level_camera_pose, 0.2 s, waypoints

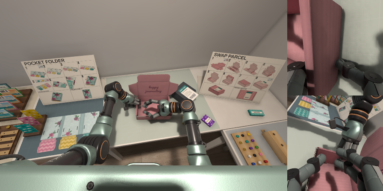R 14 632 336, -88 43 22, 0 -46 89, 16, tips 0 -26 146, 12 10 146, -12 5 147. L -46 729 399, 51 86 1, -86 51 0, 4, tips 0 8 142, 12 -13 145, -12 -13 145. Base. Head 0 56. Camera 1545, 0 83 56, 100 0 0
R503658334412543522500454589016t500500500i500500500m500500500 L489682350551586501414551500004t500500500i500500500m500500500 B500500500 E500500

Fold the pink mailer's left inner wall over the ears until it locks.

R497659332406534510502477597009t500505500i500495500m500499500 L489683349551586500414551500000t500483491i500519491m500522489
